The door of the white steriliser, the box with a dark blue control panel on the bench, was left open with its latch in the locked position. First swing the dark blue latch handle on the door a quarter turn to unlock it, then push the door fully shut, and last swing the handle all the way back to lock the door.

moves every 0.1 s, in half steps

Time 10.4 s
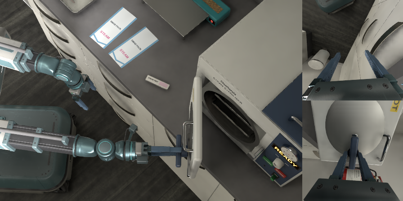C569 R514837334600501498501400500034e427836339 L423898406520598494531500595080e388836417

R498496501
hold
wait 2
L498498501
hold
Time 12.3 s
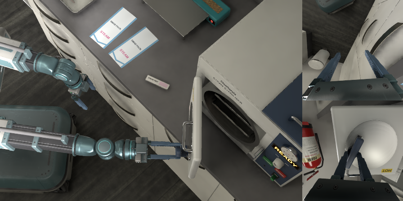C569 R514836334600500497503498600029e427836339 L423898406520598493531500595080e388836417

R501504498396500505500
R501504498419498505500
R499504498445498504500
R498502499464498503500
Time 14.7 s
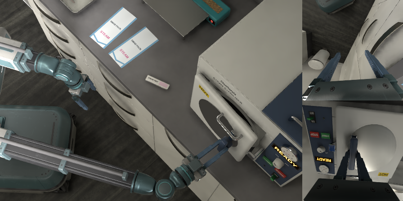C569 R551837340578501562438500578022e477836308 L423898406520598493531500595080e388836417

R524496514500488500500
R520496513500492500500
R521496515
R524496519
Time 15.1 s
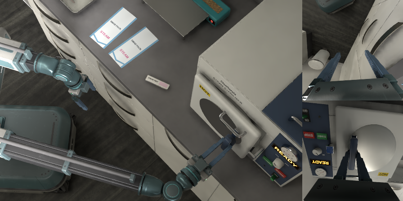C569 R553837342575501567433500575022e482837307 L423898405520598494531500595080e388837417

R526496520
R528496521
R529496523
R527496522
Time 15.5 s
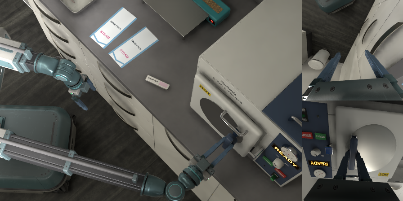C569 R554837343573501568432500573022e484836307 L423898405520598494531500595080e388836417

R524496519
hold
hold
R513496511513504509500
R508496506527504524500
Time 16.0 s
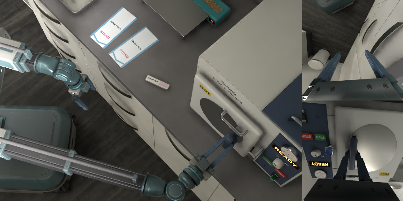C569 R554837343573501568432498573022e484836307 L423898406520598494531500595080e388836417

R505496505553502546500
R506494507575504565500
R506494507584504575500 L501498502
R508494506586504577500
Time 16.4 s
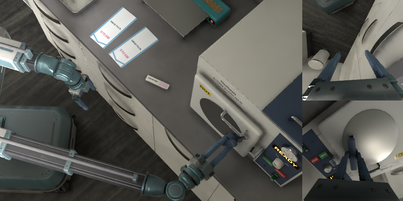C569 R554837343573501568449435556025e484836307 L423898406520598494531500595080e388836417

R507494504586504577500
R507496504586504577500 L498498501
R507496502587504578500
R507496502586504577500
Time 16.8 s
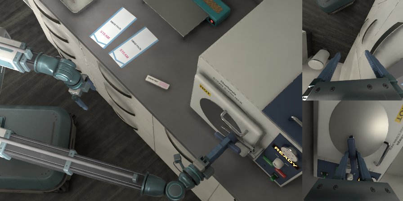C569 R554837343573501568495400507025e484836307 L423898406520598494531500595080e388836417

R507496502587504578500
R507498502581504574500
R507498502560504555500
R505498503541502537524
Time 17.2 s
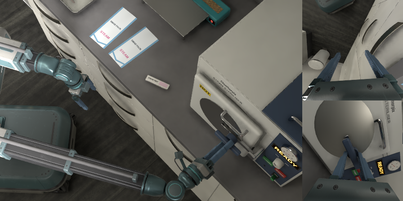C569 R555837343574500567533413464035e484836307 L423898406520598494531500595080e388836417

R505498503527500524500
R503498503519500518500
hold
hold
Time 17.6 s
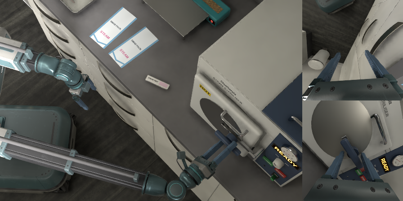C569 R555837343574501567540419457054e484836307 L424898406520598494531500595080e388836417

hold
R498494501
hold
hold
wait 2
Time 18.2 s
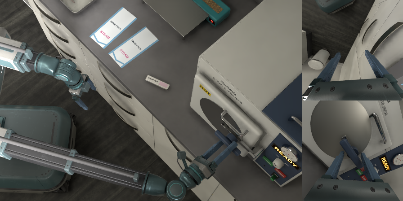C569 R555837343574500567541420456054e485836307 L423898406520598494531500595080e388836417

hold
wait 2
R485494490
R469494475
R449494457
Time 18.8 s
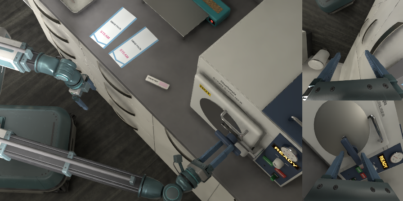C569 R551837339574500567541420455054e482836305 L423898406520598494531500595080e388836417

R439496448500500500500
R433496443
R437496448
R449494457
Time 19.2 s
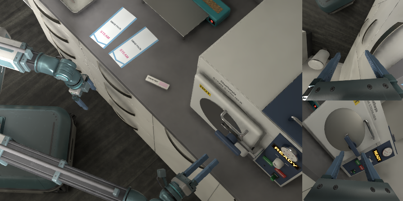C569 R538837327574500567541420455054e469836295 L423898406520598494531500595080e388836417

R466494472
R482496486
hold
hold
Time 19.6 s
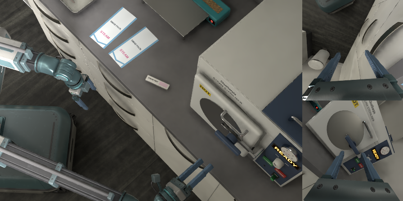C569 R535837325574500567541420455054e465836292 L423898406520598494531500595080e388836417

hold
hold
hold
hold
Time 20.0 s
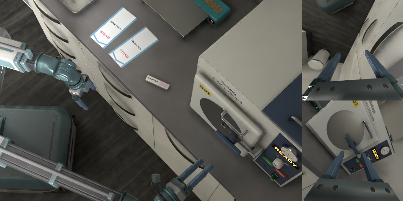C569 R535837325574500567541420455054e465836292 L423898406520598494531500595080e388836417

hold
hold
hold
hold
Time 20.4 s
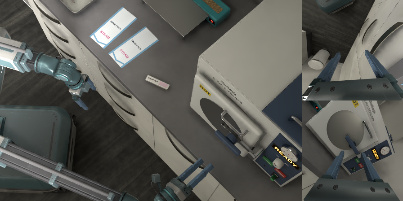C569 R535837325574500567541420455054e465836292 L423898406520598494531500595080e388836417

done
